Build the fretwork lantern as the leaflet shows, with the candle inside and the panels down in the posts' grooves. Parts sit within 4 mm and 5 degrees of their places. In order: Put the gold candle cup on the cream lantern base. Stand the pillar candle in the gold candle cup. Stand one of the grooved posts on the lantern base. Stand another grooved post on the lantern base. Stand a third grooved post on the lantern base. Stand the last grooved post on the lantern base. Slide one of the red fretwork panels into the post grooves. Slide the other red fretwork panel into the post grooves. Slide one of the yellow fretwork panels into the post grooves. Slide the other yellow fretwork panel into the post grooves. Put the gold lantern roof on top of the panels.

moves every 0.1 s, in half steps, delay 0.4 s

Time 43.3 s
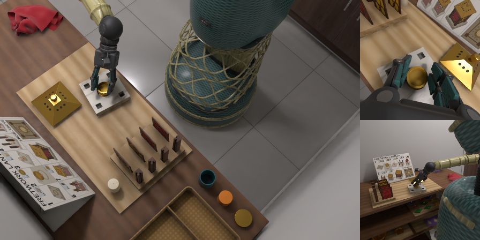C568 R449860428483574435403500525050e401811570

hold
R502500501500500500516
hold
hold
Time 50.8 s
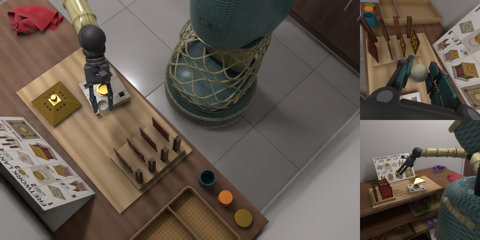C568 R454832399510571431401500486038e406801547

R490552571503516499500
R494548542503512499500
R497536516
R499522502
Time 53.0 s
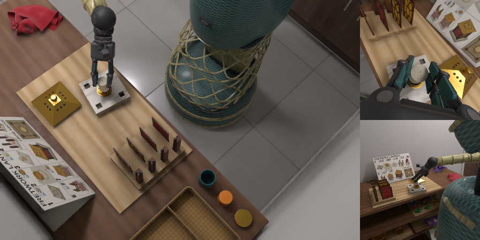C568 R450849429495572431400500508038e402808577

R503514499
R502516501
R500516500
R500512500
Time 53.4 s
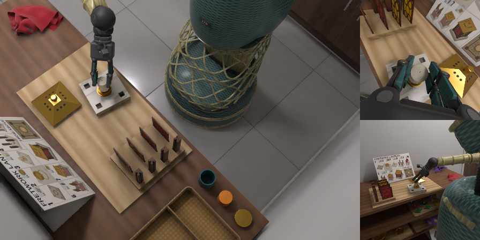C568 R449851429495572431400500508038e402809578

R501508498
hold
hold
R502500501500502500516
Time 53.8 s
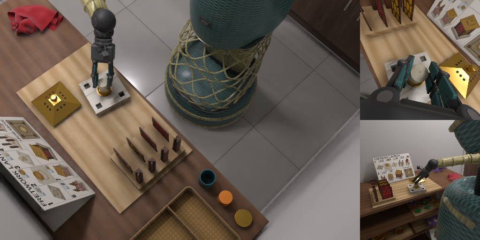C568 R449854429495572431400500508038e402810578

hold
hold
hold
hold
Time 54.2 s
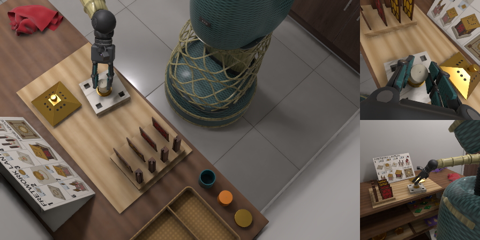C568 R449855429494572431400500508038e402811577

hold
R502482507499498502500
R504462512499500502488
R518442504500506500500
R533432486500512500500
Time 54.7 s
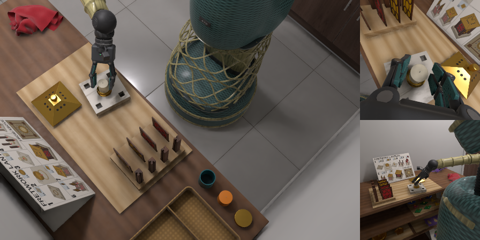C568 R450855429494572431400500509054e402811577

R553444459502516501500e508452422
R564460438502520501500
R569474425502522501500
R568480422500522500500
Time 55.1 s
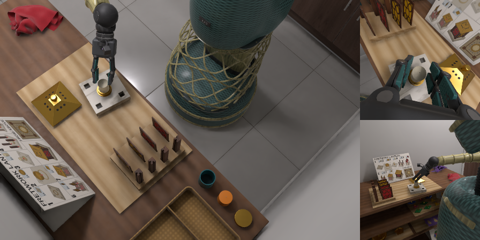C568 R452846430492572431401500511042e402807578

R570484423500524500500e537456367
R570486423500526500500e546460365
R570490421500526500500
R571492419500524500500
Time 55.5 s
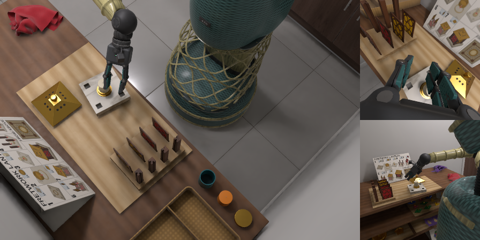C568 R465838417482573434403499525042e406796557

R569492420500524500500
R568494422500526500500
R568494422500524500500e579480386
R568492422500522500500e581490391
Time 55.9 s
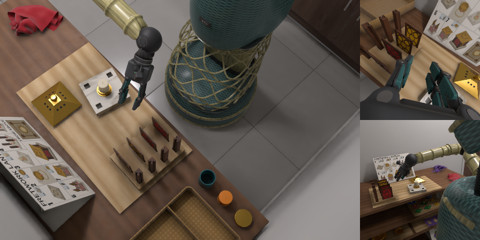C568 R480835400471573438410500543042e415787529

R566492422500522500500
R567494424500522500500
R560494432500520500500
R551494440500516500500
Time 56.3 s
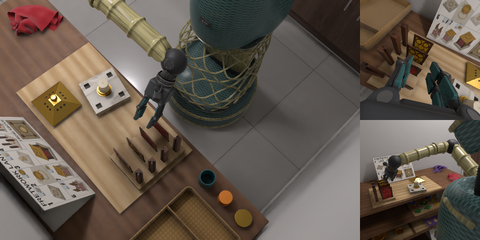C568 R494834383460574445419500559042e431780503

R538494454498510499500
R528496470498506499500
R514498486
hold
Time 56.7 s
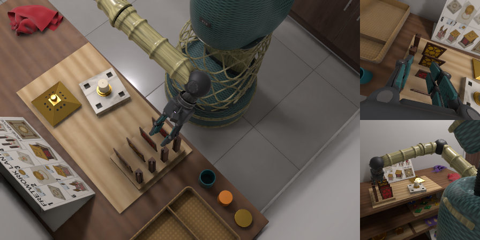C568 R507833368453575453429499571042e450779483

hold
hold
hold
hold
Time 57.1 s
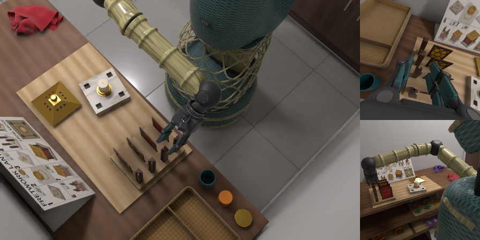C568 R512832362451575455432500574042e459779475

R492520497
R488542492
R487560489
R489566490
R492556493
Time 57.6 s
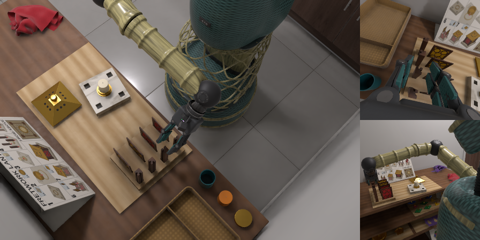C568 R512832362451574455432500573042e459779475

R496542494
R499520497
R500506500
hold
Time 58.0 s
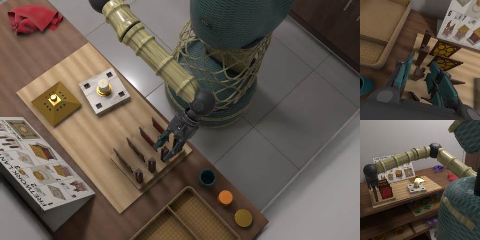C568 R509845360451575455432500574042e457784473

R500500500500500500466
hold
hold
hold
hold
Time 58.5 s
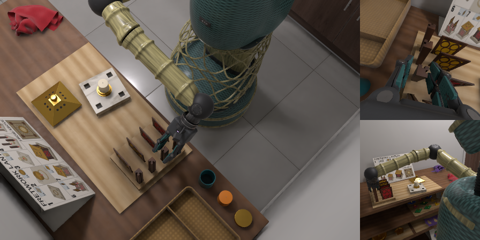C568 R509849359451574455432500573042e457787472

hold
hold
hold
R500480500
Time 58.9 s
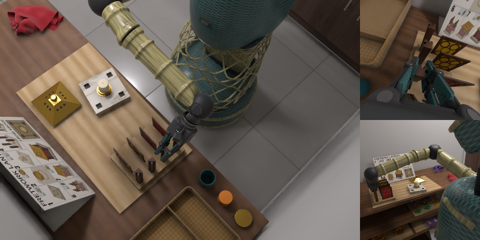C568 R509849359451574455432500573019e457787472

R500460500
R499438502498502499500
R499426502e504472512
R499410502498502499500e505466515
R495404509497504501500e508458520
R484408528497506501500e492456533
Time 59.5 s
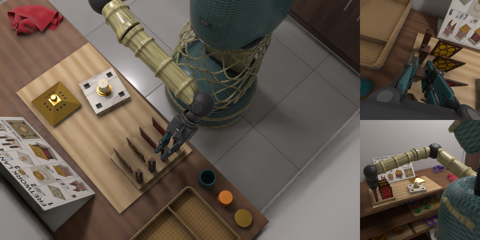C568 R509844359451574455432500574019e457785473

R469426553497506501500
R455456573496506501500
R447484583497506501500
R446506587498506499500
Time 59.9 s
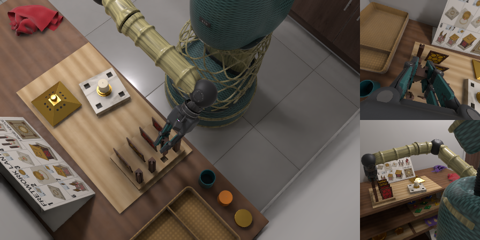C568 R508825361450574454434502575019e458777476

R445518589498506499500
R445522591498506499500
R445522591500508500500e440510572
R445522591499508502500e442512573
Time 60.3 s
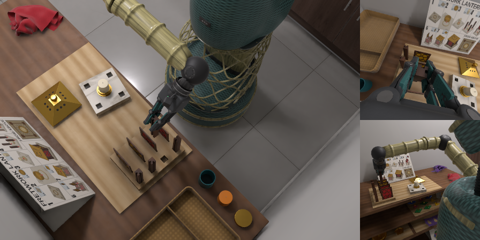C568 R498817376448572454437504577019e449771489

R445522589497508501500
R445522589
R445526589500506500500
R447534585500506500500
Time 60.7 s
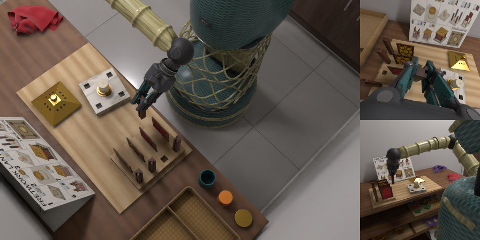C568 R487821396446571455440506580019e436771505

R450544580498506499500e458530572
R460554564497506501500e462536552
R471560545
R486552523
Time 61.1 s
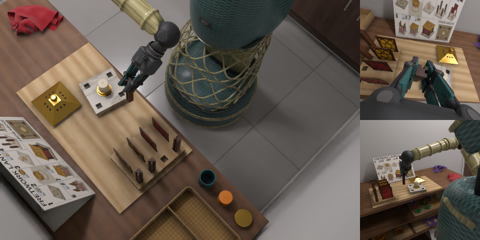C568 R475826415444570456444507582019e424773522

R497536508500502500500
R501520503
R502510501
hold
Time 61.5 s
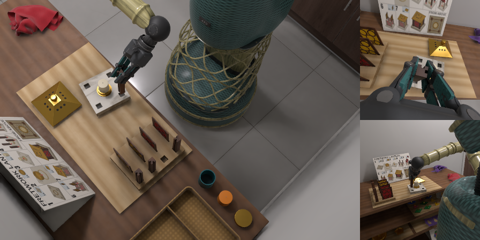C568 R467837427442569456446508584019e416780535

hold
hold
R499506497
R498514499501500498500
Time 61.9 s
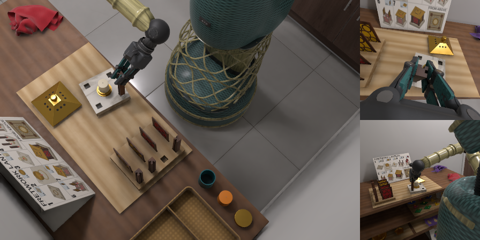C568 R467841428442569456447508584019e415782534

R498514499
R499508502
R501504503
R501504504
R499508496507500498500
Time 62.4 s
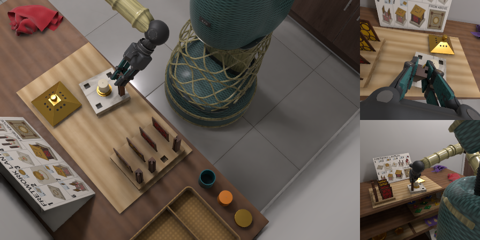C568 R467843427442569457447508584019e415783534

R498512487514500496500
R497520484516500497500
R498522489512500496500
R499516496507500498500
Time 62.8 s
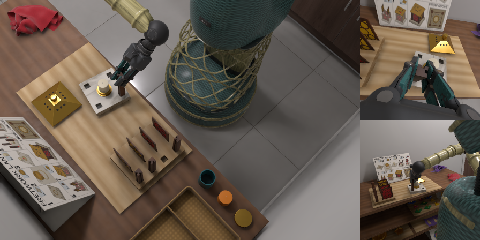C568 R467844428442569457447508584019e415784534

R501512498
hold
hold
hold
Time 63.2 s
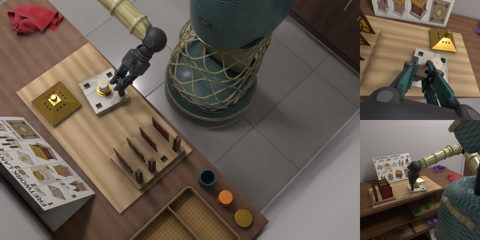C568 R466848425444575464447501585019e416784531

R501502498500500500523
R500502500
hold
hold
hold
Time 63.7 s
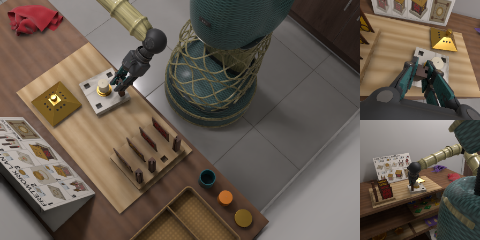C568 R466849425444575464447501585019e416785530

hold
R506480502
R509456505
R515428505e508472513
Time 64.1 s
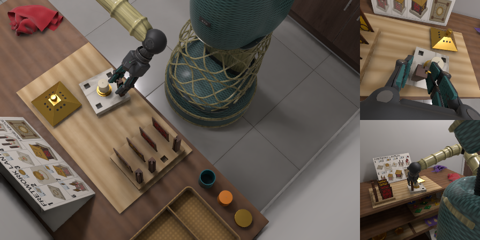C568 R466849425444575464447500585042e416785530

R520414497500498500500
R529420466500496500500
R540440436500494500500
R546466412500494500500
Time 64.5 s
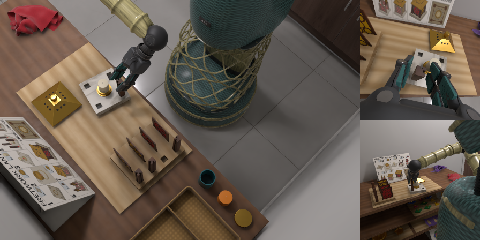C568 R467843426444575464447500585042e416782531

R545482403499494502500
R544494401499492502500e543502414
R542502400497492501500
R540508398497492501500
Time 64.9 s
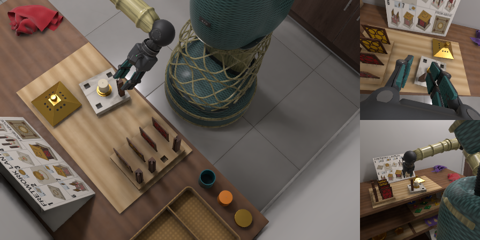C568 R474828417445575462444501583042e422775527

R542510400497492501500
R544512399497492501500
R542514398497490501500
R542514400497492501500e549524426
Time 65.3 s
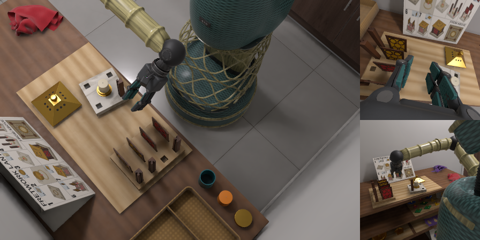C568 R483827395447574460440500580042e431774508

R541512402497492501500
R538512410497492501500
R530510421
R523508442497496501500
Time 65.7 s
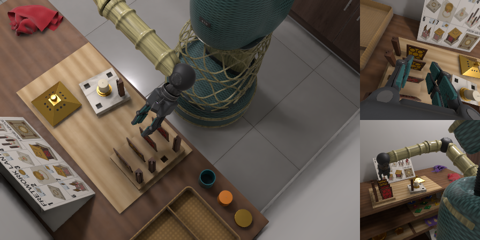C568 R492829374448574457436500577042e443776492

R517506459
R510502478
R503500492498498499500
hold
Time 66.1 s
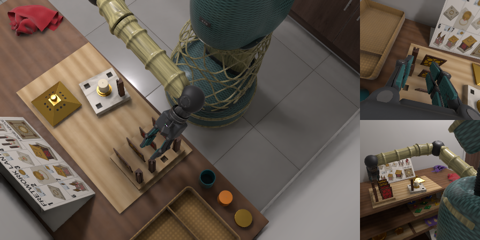C568 R499832356450574455433500574042e454780478

R499500502
hold
R499500502
R494510498
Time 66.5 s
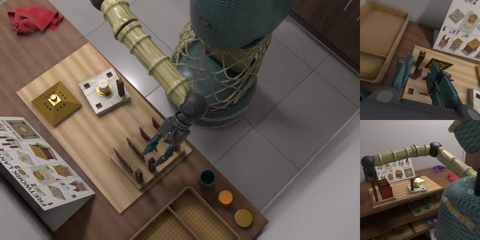C568 R501832351450573454432500573042e458782474

R491530495
R491552490
R489566490497502501500
R491562490
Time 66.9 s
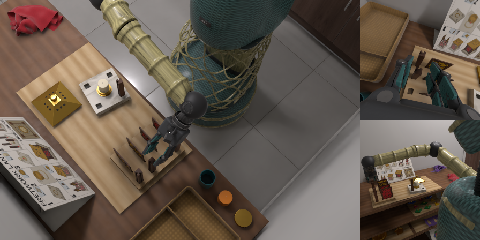C568 R501832352451573453432501573042e458782474

R494548494500500500500
R497530497
hold
hold
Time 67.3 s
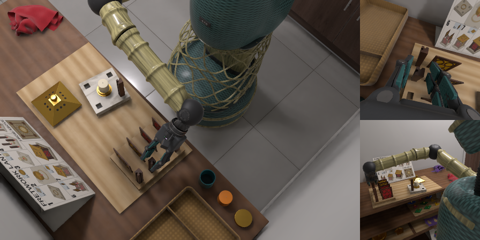C568 R498844350450573453433501574042e456787472

R502498501500500500467
R500500500
hold
hold
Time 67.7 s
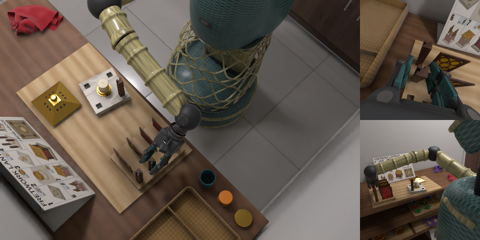C568 R498849349450573453432501574042e456790471

hold
hold
R500480500
R500458500
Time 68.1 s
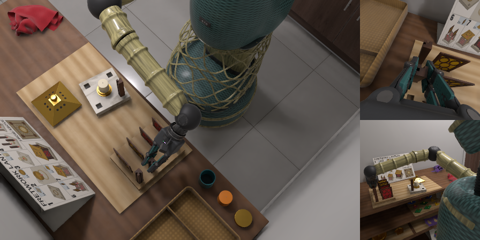C568 R498849349450573453432501574019e456790471

R502436501500494500500
R501422503498486499500
R497406503498478499500e477470534
R490396509498474499500
R477410530498470499500
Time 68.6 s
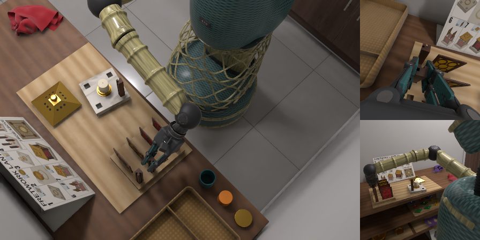C568 R498845349450573453432501574019e456788472

R459430551498468499500
R441460570496468499500
R433488580498468499500
R432506584498466499500
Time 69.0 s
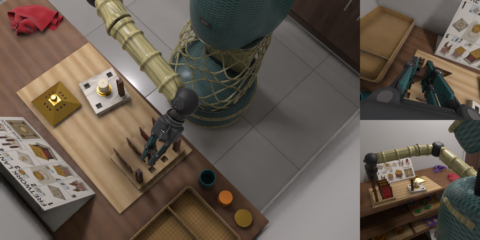C568 R497826350457573446423502563019e452781479

R430514583499464497500e402550616
R428520585499464497500e409560619
R429520585499464497500e421558621
R434520585499464497500e432558620
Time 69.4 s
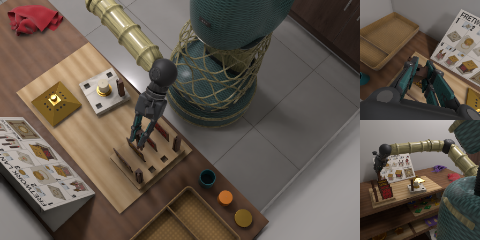C568 R486816364471571436410502543019e434780499

R434518585499464497500e441562619
R429520585501464496500e450564618
R432520584501464496500e460562613
R432518584499464497500e469560610
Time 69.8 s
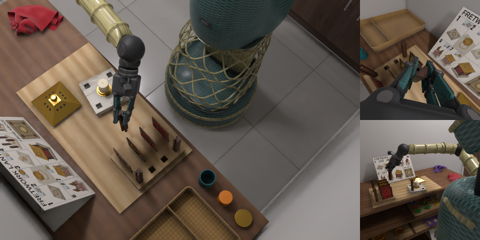C568 R471819382489570429402504518019e415791524

R434518585499464497500e476564604
R432518584499466496500e482560598
R433522582501466496500e488556587
R435530583501468498500e493556578
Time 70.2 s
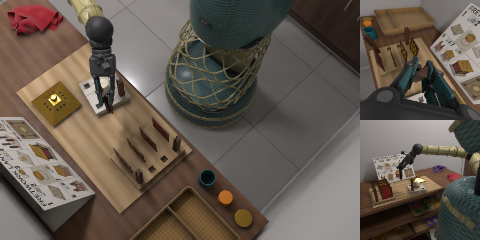C568 R457822400509569428400505492019e405803549

R438538578501470498500
R449552565501474496500
R464560547501478496500
R481554525501484498500
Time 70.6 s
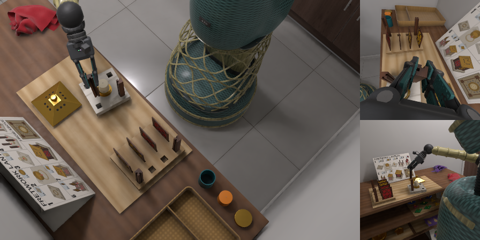C568 R442826418528568432406506468019e401816571

R492540510502490501500
R499524502502496501500
R503512499
hold
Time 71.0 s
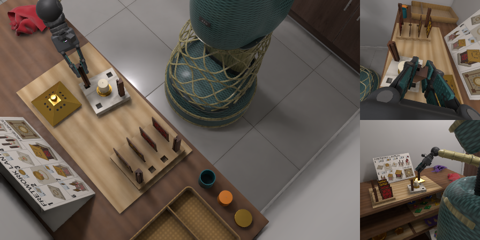C568 R431835432541567438413507450019e400826584

hold
hold
R502506501
R500512500499500497500
